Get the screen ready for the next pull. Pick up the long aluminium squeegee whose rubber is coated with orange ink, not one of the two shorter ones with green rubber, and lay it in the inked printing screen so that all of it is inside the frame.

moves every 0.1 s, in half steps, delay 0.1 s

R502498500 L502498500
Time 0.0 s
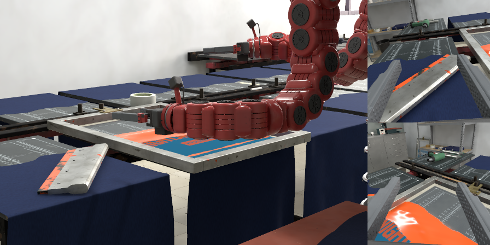C512 R518551761400507504505514599080e611561717 L468577623428507569569504572080e562573599

R504498502 L502498500498502500500
R506498504 L500496502496504500500
R510496510500502500500 L498494502490508498500
R512496516500504500500 L496490504486512498496
R519498524500506500500 L494488506478516497500
R523498529500508500500 L490486508472520495500
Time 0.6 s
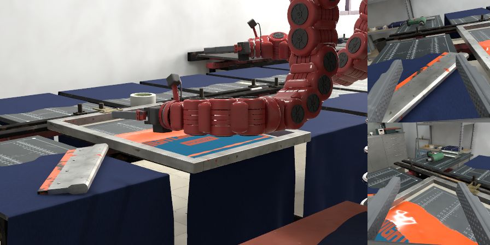C512 R520551763400507506507514599080e612561718 L467576624432512572573508568076e558570595

R527498535500510500500 L488486508468524495500
R529498537500510500500 L488488510466526495496
R533498539500510500500 L484496512466528495500
R535498543500510500500 L478508515464528495500
R537498545500510500500 L468526517464528495500
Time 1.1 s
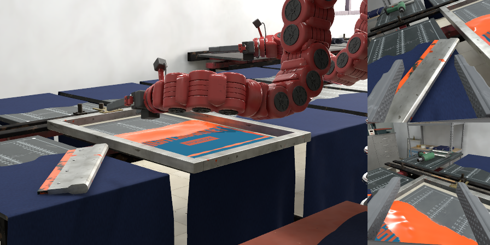C512 R526551771401507513514514598080e615561720 L464575627447533578585520550072e545561586

R537498545500512502500 L459540521464526495500
R537498541500512502500 L455556523466526495500
R537498539500512500500 L449562523464526495500
R537498535500510500500 L449568523464526495500
R535498533500508500500 L445566523464526495500
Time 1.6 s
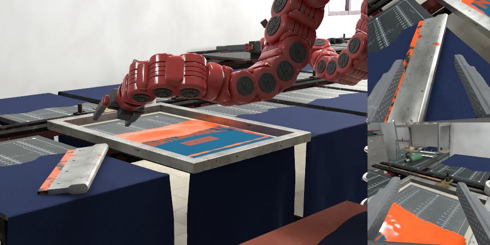C512 R533551780403507521522514597080e619561723 L454586631465555575593526524072e525553588

R531498529500508500500e520502513 L453564521466522495500
R527496525500506500500 L456554517470520497500
R522496519500506500500 L468540513476514497500
R516496514 L480528509482510498500
R510498508 L490514504
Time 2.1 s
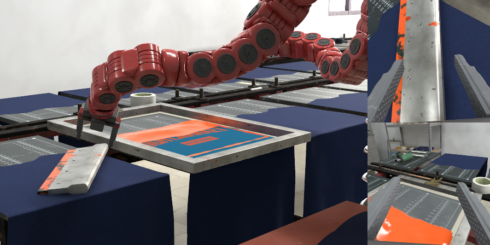C512 R539551786404507526527514595080e623562725 L444598636479571567597526503072e507544596

L496504502494502500500
hold
R504498500
hold
L504498500
hold
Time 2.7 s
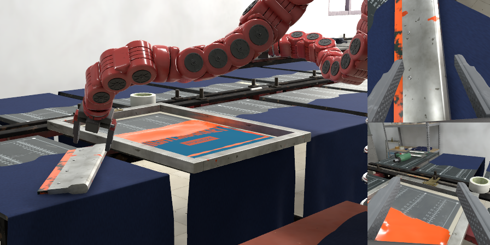C512 R540551787404507527527514595080e623562725 L443600636480574564597526501072e506544597

hold
R504496498 L506496500
L506494500
hold
hold
hold
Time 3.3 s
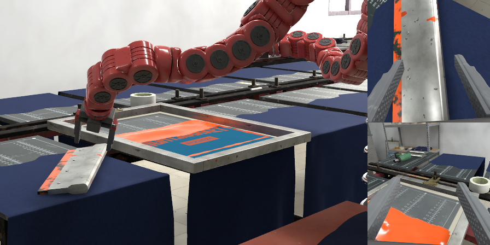C512 R540550787404507527527514595080e623562725 L443599636480574564597526501072e507544597

L500502506
L498508514500500500497
R504498500 L497520528
L493528540500500500497
L493538546
L493540544
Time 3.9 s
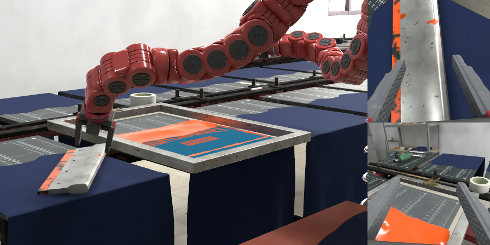C512 R540550787404507527527514595080e623562725 L442604642480574565597525501067e504545602

L495538534
L495534524498500502497
L498524514
L498512506
L500506500
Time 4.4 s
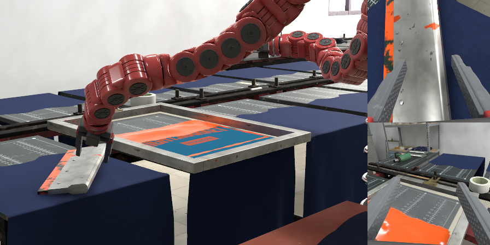C512 R540551787404507527527514595080e623562725 L441612648480574564597526500064e502546607

L502500498500498500500
hold
hold
hold
hold
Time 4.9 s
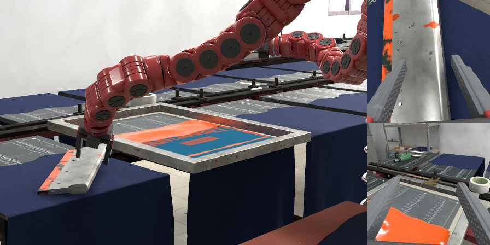C512 R540550787404507527527514595080e623562725 L441612648480574564597526501064e502546607

hold
L500498500
L500496500
L500496500
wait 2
L502500500
L502504500
L502508498
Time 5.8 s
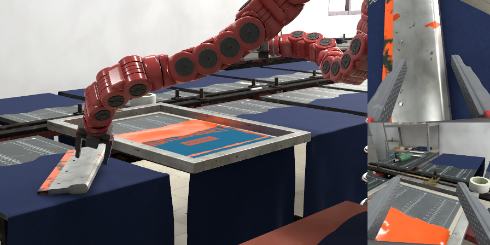C512 R540550787404507527527514595080e623562725 L440613648480574564597526501064e502546607

L502510498
L502510500
L504512500
L504512500
L504512500
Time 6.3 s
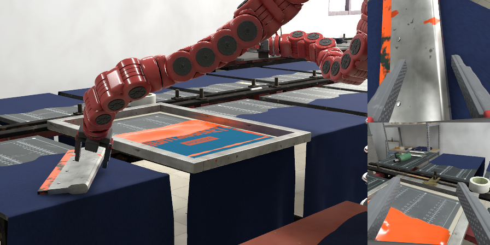C512 R540550787404507527527514595080e623562725 L440615648480574564597526501064e500545607

L502510502
L500510500
L502496500
hold
hold
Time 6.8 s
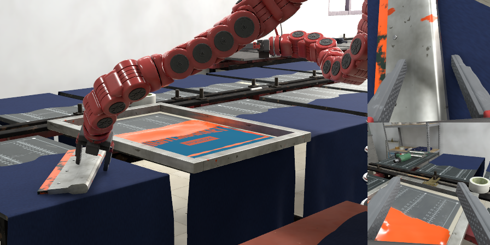C512 R540550787404507527527514595080e623562725 L441617648480574564597525501064e500545607

hold
hold
hold
L500498500500500502460
L500498500500500502460
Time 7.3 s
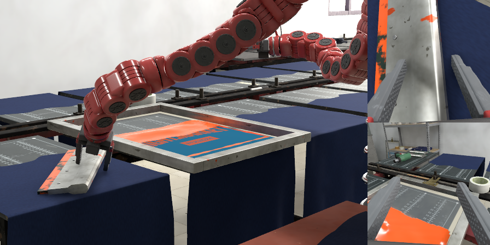C512 R540550787404507527527514595080e623562725 L441617648480574564597526501064e500545607

L500498500500500502460
L504498500500500500460
L502502500500500500490
L502502500500500500490
L502502500500500500490
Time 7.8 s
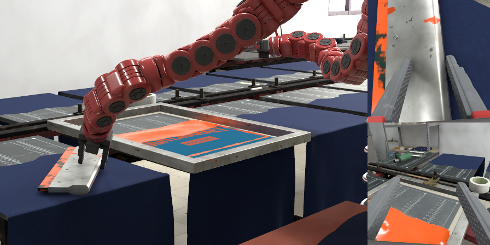C512 R540551787404507527527514595080e623562725 L440616648480574564597526501048e500545607

L502500500
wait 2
L502498500
L502494500
L502486500
L502476500
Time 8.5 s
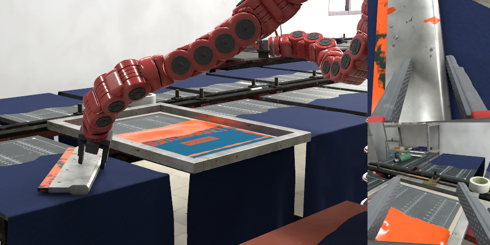C512 R540551787404507527527514595080e623562725 L440616648480574564597525501048e500545607

L502460500
L506450500
L504440500
L502440500
L502450502
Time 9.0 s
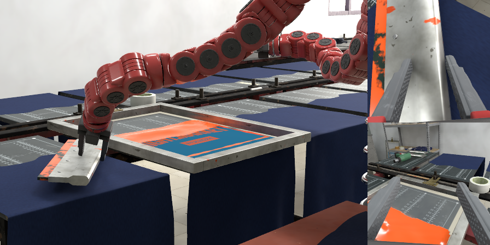C512 R540550787404507527527514595080e623562725 L440608648480574564597525501047e503545606

L504466500
hold
L502488500500500502500
hold
hold
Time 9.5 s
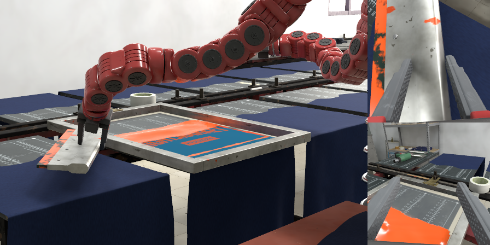C512 R540550787404507527527514595080e623562725 L440603648480574564597525501047e504545605

hold
L506492502502500502500
L510488508
L516484518
L523478529500498502500
L531474545
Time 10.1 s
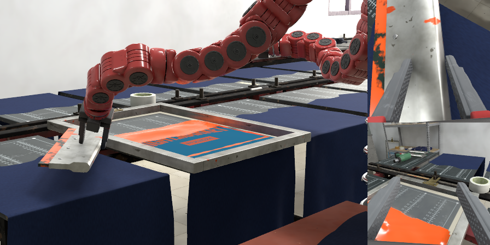C512 R540550787404507527527514595080e623562725 L442602650480574564597525501047e507547606

L542474559502496502500
L550480573
L554482581502496502500
L562488588502496500500
L564490594502494502500
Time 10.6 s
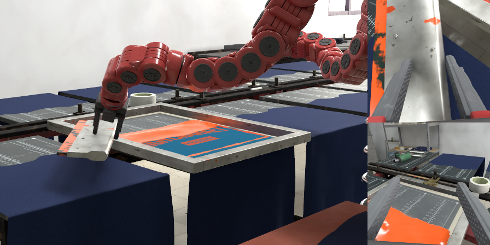C512 R540551787404507527527514595080e623562725 L451598664477574562596526504047e517553613

L566494596502494500500
L566494596502496502500
L566496596502496500500
L566494596502496502500
L566496596502494500500
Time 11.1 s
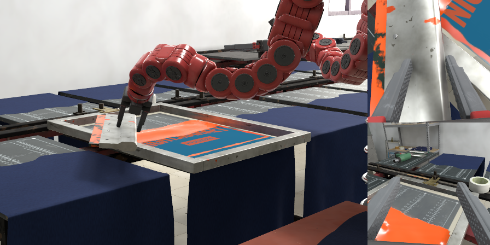C512 R540551787404507527527514595080e623562725 L465598685473574561596526509047e529559626

L566494596
L564492596502496502500e542510559
L566498594502496502500e542510559
L566496596502496502500e544508561
L566494596502496502500e544506567
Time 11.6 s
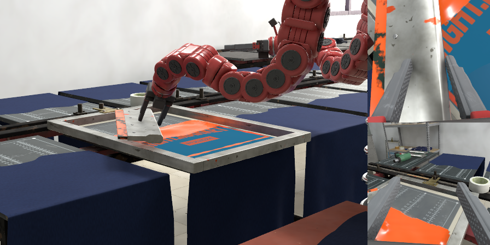C512 R540551787404507527527514595080e623562725 L479598707471574560595526514047e540562640

L566492594502496502500e542502569
L566494594502494502500e546502569
L566494594e542498571
L566496594502496500500e540496571
L564498590500496500500e540494571
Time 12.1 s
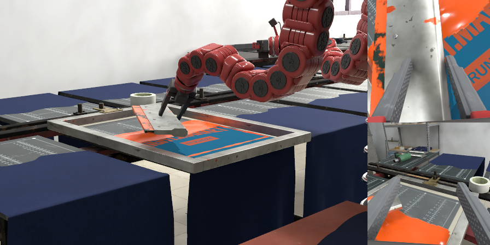C512 R540551787404507527527514595080e623562725 L493598728468574559595527518047e550562655

L560502585500496502500e540496567
L554512575500496502500e535500557
L548524563e531502547
L537536547502498502500e523508535
L525540531e515510522
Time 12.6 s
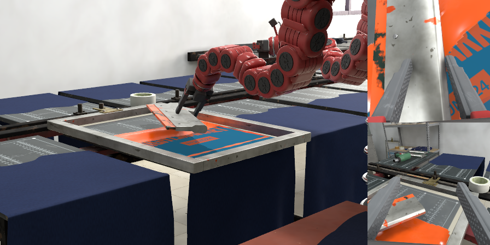C512 R540551787404507527527514595080e623562725 L505602746466574558594526522047e558562667

L517544520e506512514
L510540510500500500500e502510510
L504532504e498508506
L502524496e498508502
L500512496e496506500
